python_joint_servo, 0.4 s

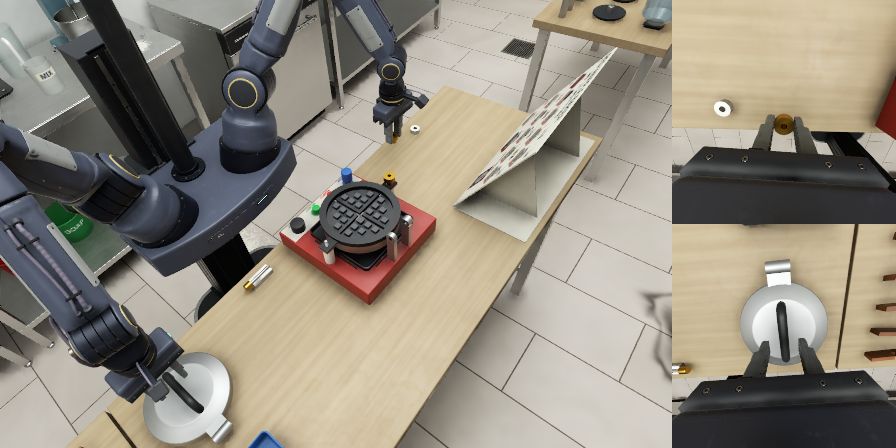R joints 8 24 -19 113 -18 37 -13, 379 -364 941, 0 0 -100, 2 -100 0, 41. L joints 34 23 -13 116 -18 29 -34, 300 453 902, 0 0 -100, -6 -100 0, 27. Torso joints 580. Base. Camera 848 -299 1692, -47 41 -78, 76 64 -12
right.servo_j([0.147, 0.414, -0.333, 1.977, -0.313, 0.637, -0.222])
right.gripper.move(0.041)
left.servo_j([0.593, 0.394, -0.231, 2.022, -0.320, 0.500, -0.593])
left.gripper.move(0.027)
torso.move(0.580)
base.move(0.000, 0.000, 0.000)

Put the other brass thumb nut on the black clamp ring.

left.servo_j([0.113, 0.200, -0.372, 2.122, -0.373, 0.701, 0.336])
left.gripper.move(0.001)
